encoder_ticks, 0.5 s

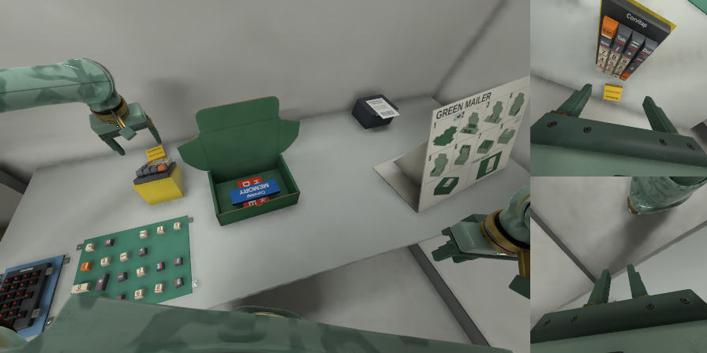R joints 63 90 -79 135 100 -89 73, 298 -371 108, 0 0 -100, -1 100 0, 30. L joints 107 62 -115 94 108 -81 90, 516 408 143, 14 9 -99, -55 83 -1, 90. Torso joints 334. Base. Head 6 54. Camera 140 8 561, 58 6 -81, 11 -99 0
2765,3070,1153,3585,3181,1039,2875,30,3264,2755,736,3119,3274,1122,3074,90,334,0,0,2048,2117,2663

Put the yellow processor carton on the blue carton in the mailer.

2765,3072,1153,3586,3180,1040,2874,30,3119,2616,776,2808,3288,1234,2899,90,334,0,0,2048,2117,2663
